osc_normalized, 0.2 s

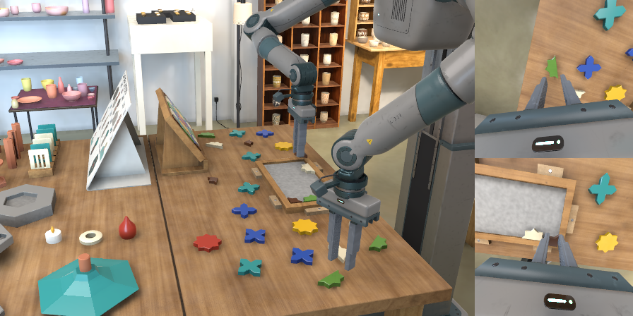R 334 -123 57, 0 0 -100, -1 -100 0, 23. L 452 469 52, 0 0 -100, 45 -89 0, 35. Base. Camera 893 1299 683, -22 -89 -40, -97 24 1

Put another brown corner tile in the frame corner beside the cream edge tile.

[0.000, 0.000, 0.000, 0.000, 0.000, 0.000, 0.99, 0.000, -0.001, -0.020, -0.007, 0.002, -0.009, 0.45, 0.000, 0.000, 0.000]
